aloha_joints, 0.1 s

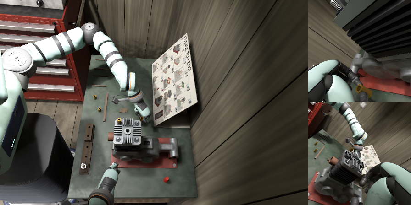R joints 70 80 -28 112 138 -78 5, 475 -184 1081, 7 20 -98, 36 91 21, 14, tips 14 20 91, 14 58 92, 6 36 62. L joints 89 62 -73 102 90 -56 41, 583 108 920, 4 -3 -100, -76 65 -5, 4, tips 14 -26 90, 15 -48 92, 6 -38 53. Torso joints 179. Base. Camera 512 -331 1797, 12 51 -85, 99 -2 13
[1.558, 1.081, -1.269, 1.782, 1.577, -0.984, 0.711, 0.05, 0.014, -0.026, 0.090, 0.015, -0.048, 0.092, 0.006, -0.038, 0.053, 1.224, 1.399, -0.483, 1.954, 2.413, -1.370, 0.089, 0.18, 0.014, 0.020, 0.091, 0.014, 0.058, 0.092, 0.006, 0.036, 0.062, 0.179, 0.000, 0.000, 0.000]

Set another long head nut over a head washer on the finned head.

[1.674, 1.093, -1.258, 1.805, 1.650, -1.106, 0.857, 0.01, 0.015, -0.033, 0.087, 0.016, -0.041, 0.089, 0.006, -0.038, 0.053, 1.224, 1.400, -0.483, 1.954, 2.413, -1.370, 0.089, 0.17, 0.014, 0.020, 0.091, 0.014, 0.058, 0.092, 0.006, 0.036, 0.062, 0.179, 0.000, 0.000, 0.000]
